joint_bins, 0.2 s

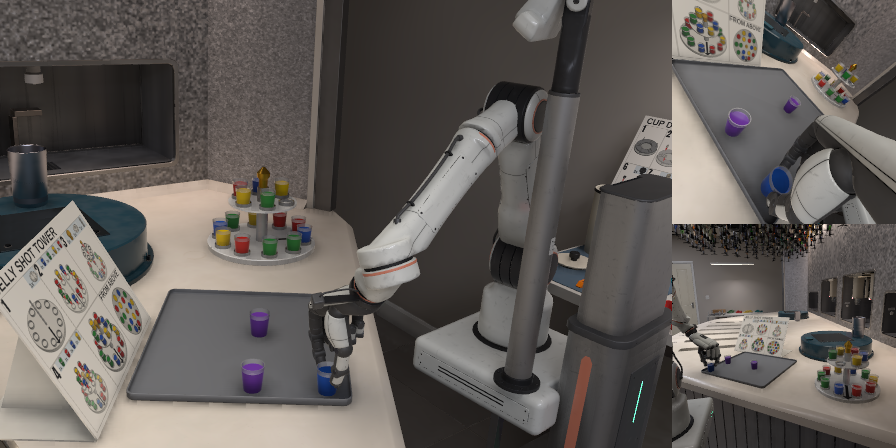R joints -97 16 109 -61 89 102, 132 479 52, 0 0 -100, 97 -26 0, 20, tips 21 37 176, 22 94 178, 9 62 103, -14 58 92, -30 56 83. Torso joints 454. Camera -687 1247 719, 69 -64 -33, -66 -74 6

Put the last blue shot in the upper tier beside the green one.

128 127 127 128 130 127 8 128 130 128 128 127 128 128 129 126 128 128 126 128 129 127 128
